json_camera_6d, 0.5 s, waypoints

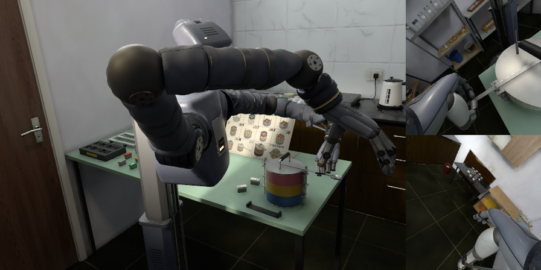R 306 58 674, 7 94 33, 96 3 -29, 96, tips 15 -12 123, 21 106 124, 4 106 125, -13 107 122, -28 104 102. L 464 156 1292, 9 91 40, 60 -37 71, 0, tips 18 -34 107, 19 -54 108, 6 -45 65, -10 -42 58, -21 -41 53. Base. Camera 764, -7 -94 -33
{"right": {"position": [0.306, 0.058, 0.674], "rotation": [0.280, -0.339, 0.898, 0.958, 0.033, -0.286], "gripper": 0.096, "thumb": [0.015, -0.012, 0.123], "index": [0.021, 0.106, 0.124], "middle": [0.004, 0.106, 0.125], "ring": [-0.013, 0.107, 0.122], "little": [-0.028, 0.104, 0.102]}, "left": {"position": [0.464, 0.156, 1.292], "rotation": [-0.797, -0.176, 0.577, 0.597, -0.374, 0.710], "gripper": 0.000, "thumb": [0.018, -0.034, 0.107], "index": [0.019, -0.054, 0.108], "middle": [0.006, -0.045, 0.065], "ring": [-0.010, -0.042, 0.058], "little": [-0.021, -0.041, 0.053]}, "base": [0.000, 0.000, 0.000]}

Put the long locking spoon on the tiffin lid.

{"right": {"position": [0.306, 0.058, 0.674], "rotation": [0.280, -0.338, 0.899, 0.958, 0.033, -0.286], "gripper": 0.096, "thumb": [0.015, -0.012, 0.123], "index": [0.021, 0.106, 0.124], "middle": [0.004, 0.106, 0.125], "ring": [-0.013, 0.107, 0.122], "little": [-0.028, 0.104, 0.102]}, "left": {"position": [0.440, 0.155, 1.313], "rotation": [-0.794, -0.334, 0.509, 0.607, -0.373, 0.702], "gripper": 0.000, "thumb": [0.018, -0.039, 0.105], "index": [0.019, -0.051, 0.106], "middle": [0.006, -0.045, 0.065], "ring": [-0.010, -0.041, 0.058], "little": [-0.021, -0.041, 0.053]}, "base": [0.000, 0.000, 0.000]}
